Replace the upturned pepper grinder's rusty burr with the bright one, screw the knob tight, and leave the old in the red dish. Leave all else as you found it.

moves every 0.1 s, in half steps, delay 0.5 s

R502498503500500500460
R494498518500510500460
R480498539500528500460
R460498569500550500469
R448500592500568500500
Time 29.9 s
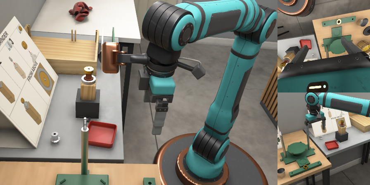C536 R527618386500600500513500401110

R439502607500580500500
R435502612500586500500
R432500614501588502500
R434500616501586502500
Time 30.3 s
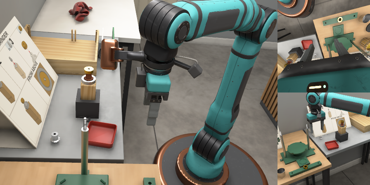C536 R525618390500600500504500400056

R434502616503586500500
R434502616503586500500
R432502614503588500500
R432502614503586500500
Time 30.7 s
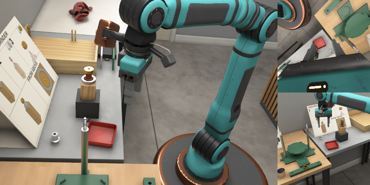C536 R514619408501600499456499410053

R434502613501586502500
R433502612501586502500
R436506609501590502500
R439512604502594499500
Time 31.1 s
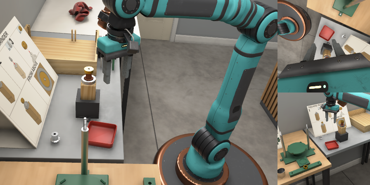C536 R500620431500600499413500451053

R448524589502602499500
R457536572502606499500
R473540549503598500500
R484536531502580499500
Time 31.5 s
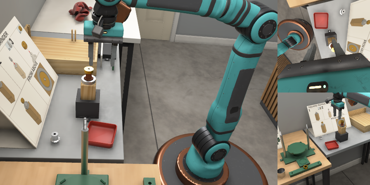C536 R490620448500600499400500495053

R492524516500552500500
R496512508500526500500
R500502503
hold
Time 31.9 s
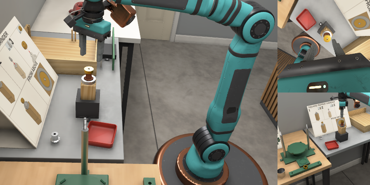C536 R480626464500600499421500561053

hold
hold
hold
hold
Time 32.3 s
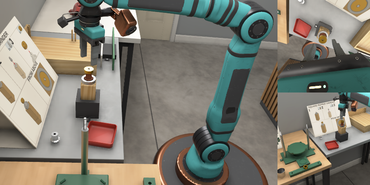C536 R479630466500600500437500578053

R506496501
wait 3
R502500499500498500500
R502514496500484500500
R503530495500472500500
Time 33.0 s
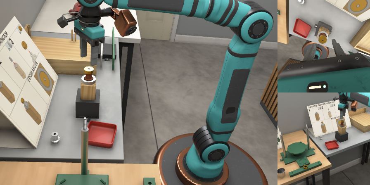C536 R479629466500600500437500578053

R503542495500468500500
R502542496500474500500
R502536496
R502530499
R503518500
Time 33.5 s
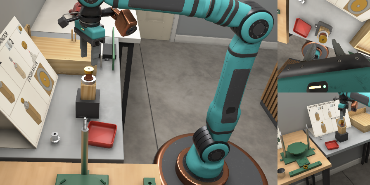C536 R479630466500600500435500576053

hold
hold
hold
R503496500500498500460
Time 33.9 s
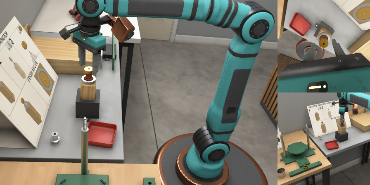C536 R479638465500600500424500564053

R503498500500498500460
R503498500498500501460
hold
R502498499501482502500
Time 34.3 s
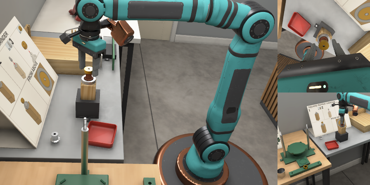C536 R479640465500600500423500564053

R502498499501446502500
R500498500501410502500
R501498502498384501500
R501498502500372503500
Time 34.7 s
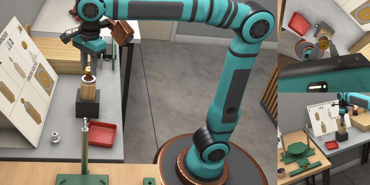C536 R479640465500600500423501564031

R502498499500368503500
R502498499500366503500
R502498499500366503500
R500498500498366501500
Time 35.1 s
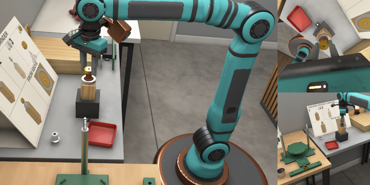C536 R479640465500600500409500541031

R500498500498366501500
R500498500498366501500
R503498500497366502500
R503498500497366502500
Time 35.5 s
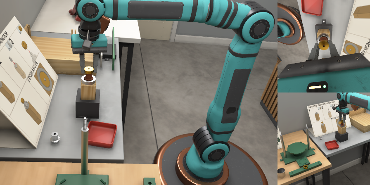C536 R479640465501600500407501463031

R503498500498364501500
R502498499498364501500
R502498499498366501500
R502498499497366500500
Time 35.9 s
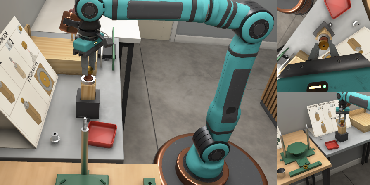C536 R479640465501600500465501406031

R502498499497366500500
R502498499497366500500
R502498499497366500500
R503498500499366498500
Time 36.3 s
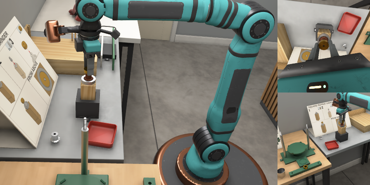C536 R479640465500600501547501412031

R503498500500366500500
R503498500500366500500
R502498499500366500500
R502498499500370500500
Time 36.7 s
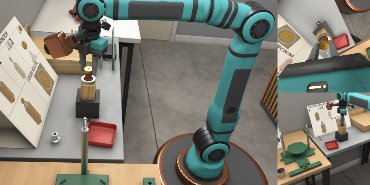C536 R479640465500600500597500475031

R502498499500382500500
R502498499500410500500
R502498499500450500500
hold
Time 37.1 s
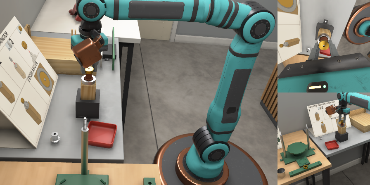C536 R479640465499600500584501555031

R503498500500496500500
hold
hold
hold
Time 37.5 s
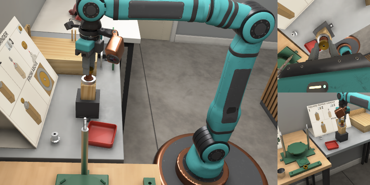C536 R479640465500600500521500598031

R503498500500500500512
hold
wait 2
R500496500500520500500
R500496500500554500500
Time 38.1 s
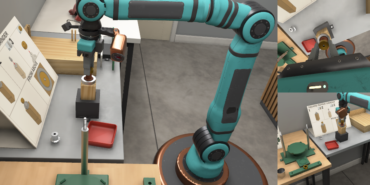C536 R479640465500600500517500599031

R503498500500590500500
R503498500500616500500
R503498500500628500500
R501498502500634500500
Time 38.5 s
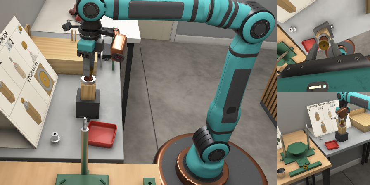C536 R479640465500600500517500599043

R503498500498634501500
R503498500498634501500
R503496500498634501500
R501498502500634500500
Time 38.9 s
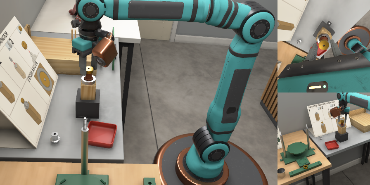C536 R479640465500600500567500575043

R500498500500634500500
R502498499500634500500
R502498499501634502500
R503498500501634502500
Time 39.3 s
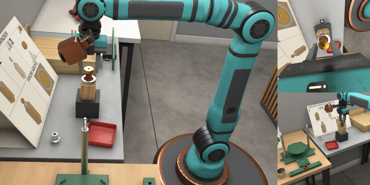C536 R479640465500600500600500491043

R503498500501634502500
R503498500500634500500
R503498500500634500500
R503498500500634500500
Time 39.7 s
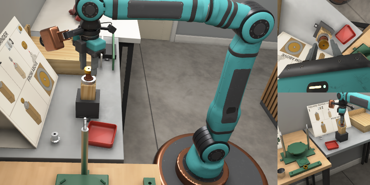C536 R479640465500600499568499426043

R503496500502634499500
R503496500502634499500
R500498500499634498500
R500498500500634500500
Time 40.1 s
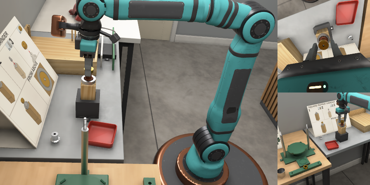C536 R479640465500600499481499402043

R503498500500634500500
R503498500502634499500
R503498500499630498500
R501498502499618498500
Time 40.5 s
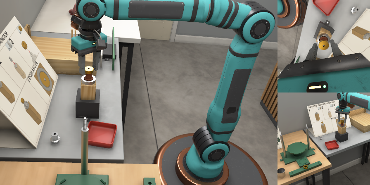C536 R479640465500600500420500440043

R501498502499590498500
R503498500500550500500
hold
hold
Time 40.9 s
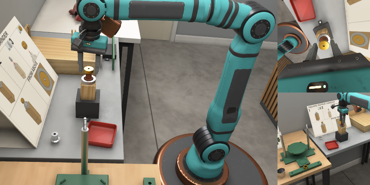C536 R479640465499600500402499519043

hold
hold
R500498500500500500460
R502496499500500500460
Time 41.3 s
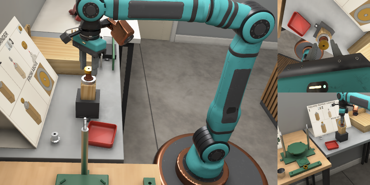C536 R479640465500600500423500564043

R503498500500500500465
R503498500
R503498500500480500500
R503498500500446500500
R503498500500410500500
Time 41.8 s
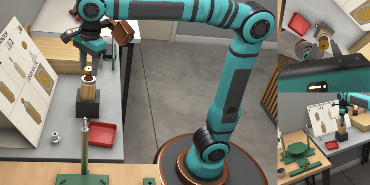C536 R479640465500600500423500564035

R503496500500386500500
R503496500500372500500
R500496500500368500500
R503496500500366500500
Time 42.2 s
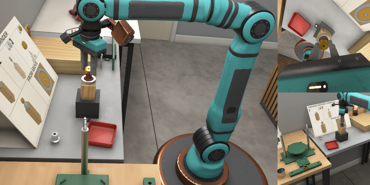C536 R479640465500600500422500562031

R503496500500366500500
R503498500500366503500
R503496500500366503500
R502496499500366500500
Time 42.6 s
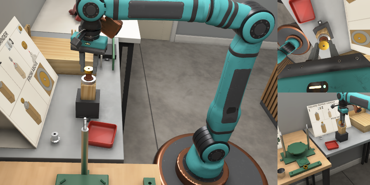C536 R479640465500600500400500503031

R500496500500366500500
R500496500498366501500
R501498502498364501500
R503498500498364501500
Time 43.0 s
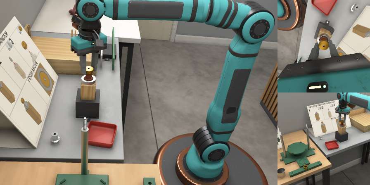C536 R479640465500600500438500421031

R503496500498366501500
R502496499498366501500
R502496499498366501500
R502496499498366501500
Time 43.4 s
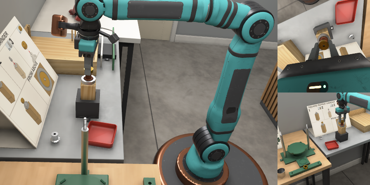C536 R479640465501600500506500400031

R500496500498366501500
R500496500498366501500
R500496500498366501500
R503496500498366501500
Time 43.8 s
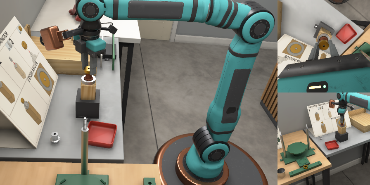C536 R479640465500600501585500447031

R503496500498366501500
R502496499500370500500
R502496499500382500500
R502496499500410500500
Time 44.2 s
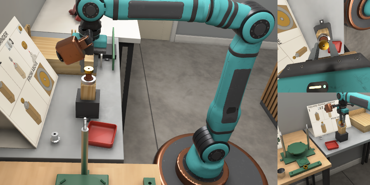C536 R479640465500600500599500517031

R503496500500450500500
hold
hold
hold
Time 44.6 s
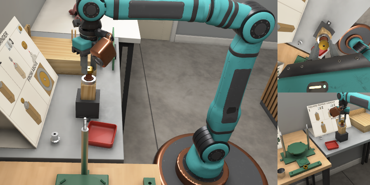C536 R479640465500600500554500584031

hold
hold
hold
hold
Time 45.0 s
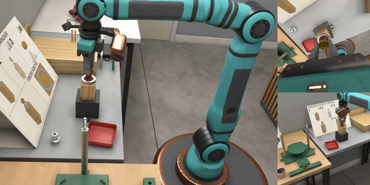C536 R479640465500600500517500598031

hold
R501496502500500500512
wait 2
R502498499
R502498499500518500500
R502498499500552500500
R503498500498588501500
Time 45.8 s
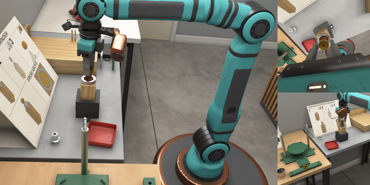C536 R479639465500600500517500598043

R503498500498616501500
R503498500498628501500
R501498502500634500500
R501498502500634500500
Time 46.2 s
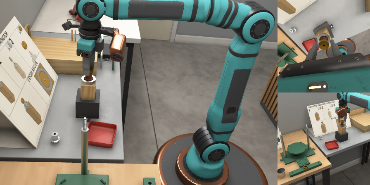C536 R479639465500600500523500597043

R503496500500634500500
R503496500498634501500
R503498500498634501500
R501498502498634501500
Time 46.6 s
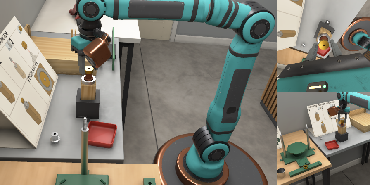C536 R479639465500600500586500551043

R503498500500634500500
R503498500501634502500
R503498500501634502500
R502498499500634500500
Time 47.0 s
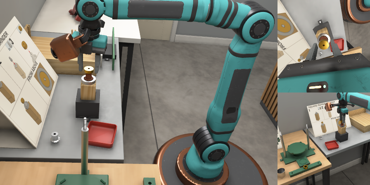C536 R479639465500600500598500480043

R502498499500636500500
R500498500502636499500
R501498502502634499500
R503496500500634500500
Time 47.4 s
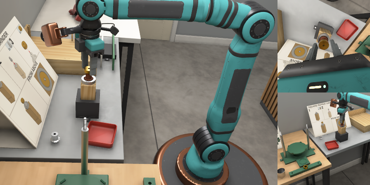C536 R479639465500600499551500414043

R503498500500634500500
R503498500500634500500
R503498500502634499500
R503498500500634497500
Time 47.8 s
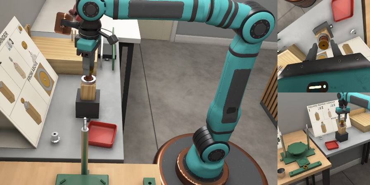C536 R479639465500600500470500405043

R503496500499634498500
R500498500499628498500
R500498500500618500500
R500498500500590500500
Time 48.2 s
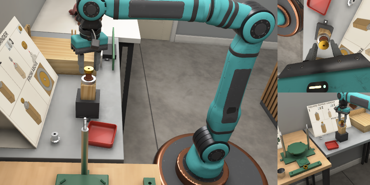C536 R479639465499600499409499458043

R503498500500550500500
hold
hold
hold
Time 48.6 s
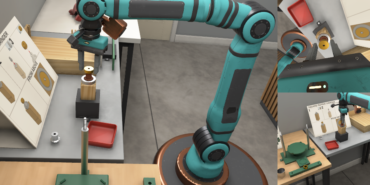C536 R479639465500600500411500545043

hold
R503498500500500500500
R503498500500500500460
R503498500500500500460
